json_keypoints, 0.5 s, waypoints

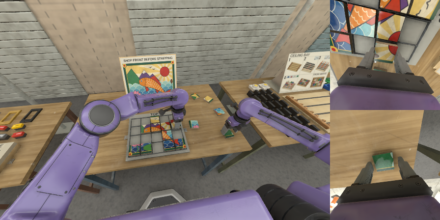R 408 -441 33, 0 0 -100, 5 -100 0, 70. L 504 -135 48, 0 0 -100, 100 0 0, 55. Base. Camera 128 -12 605, 66 -10 -75, -15 -99 0
{"right": {"points": [407.3, -440.6, 152.8, 405.4, -395.8, 32.7, 410.0, -485.8, 32.9]}, "left": {"points": [503.8, -134.4, 168.3, 541.2, -135.1, 48.2, 466.0, -134.8, 48.3]}, "base": [0.0, 0.0, 0.000]}

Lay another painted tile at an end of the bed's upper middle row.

{"right": {"points": [403.7, -436.8, 140.8, 402.1, -391.2, 21.0, 406.5, -481.3, 20.6]}, "left": {"points": [504.0, -132.5, 152.3, 537.0, -133.1, 32.2, 470.8, -132.9, 32.3]}}
